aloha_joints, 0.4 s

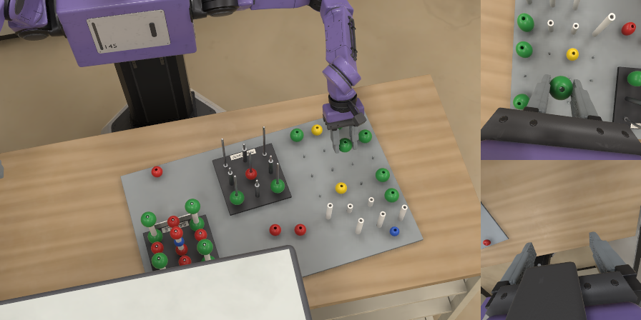R joints 155 -3 -23 77 42 -98 8, 528 -363 1089, 0 0 -100, 0 -100 0, 94. L joints 149 101 44 108 49 95 -15, 483 515 912, 43 3 -90, 8 -100 0, 36. Torso joints 650. Base. Camera 1349 202 2542, -47 2 -88, 13 99 -4
[2.596, 1.770, 0.761, 1.878, 0.856, 1.664, -0.258, 0.39, 2.713, -0.052, -0.406, 1.339, 0.734, -1.712, 0.137, 1.00, 0.650, 0.000, 0.000, 0.000]

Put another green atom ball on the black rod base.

[2.645, 1.709, 0.874, 2.060, 0.990, 1.852, -0.444, 0.30, 2.714, -0.052, -0.406, 1.340, 0.733, -1.712, 0.137, 1.00, 0.650, 0.000, 0.000, 0.000]
